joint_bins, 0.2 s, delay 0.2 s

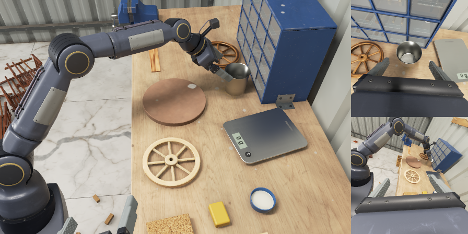R joints -20 -8 -11 102 45 73 69, 359 -78 293, 15 91 -39, 90 3 42, 110. L joints 16 38 -15 50 16 43 145, 697 499 115, 72 5 -70, 7 -100 0, 110. Torso joints 404. Camera 466 -313 789, 5 66 -75, 100 -9 -1

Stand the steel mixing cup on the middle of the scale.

128 128 128 128 128 128 128 255 130 138 129 117 129 129 129 255 128
